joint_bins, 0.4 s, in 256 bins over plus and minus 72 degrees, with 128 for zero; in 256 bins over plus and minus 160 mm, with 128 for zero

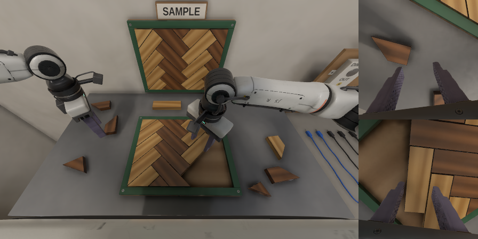R joints 79 31 -85 115 -100 92 -49, 381 -79 67, 2 3 -100, 74 68 4, 55. L joints 112 60 -120 109 97 -77 -9, 429 310 89, -1 1 -100, -81 -58 1, 59. Torso joints 387. Base. Head 0 52. Camera 146 1 500, 62 0 -78, 0 -100 0

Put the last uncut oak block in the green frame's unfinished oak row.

128 142 133 121 132 131 164 117 113 94 134 83 138 132 92 117 128 128 128 128 128 128
